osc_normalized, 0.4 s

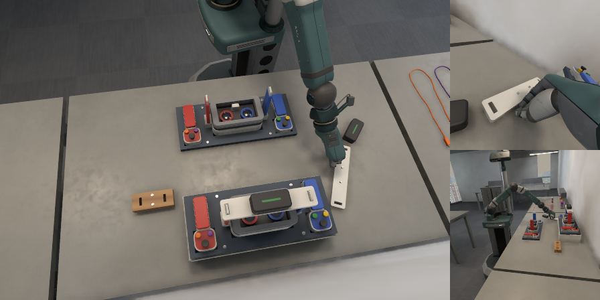R -83 678 21, -26 8 -96, 15 99 4, 0, tips 16 37 125, 16 56 125, 7 43 74. Base. Camera 365 863 826, -15 -36 -92, -95 32 3

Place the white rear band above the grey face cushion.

[0.000, 0.001, 0.148, 0.000, 0.000, 0.000, 1.00, 0.000, 0.000, 0.000, 0.000, 0.000, 0.000, 0.000, 0.000, 0.000, 0.000, 0.000, 0.000]
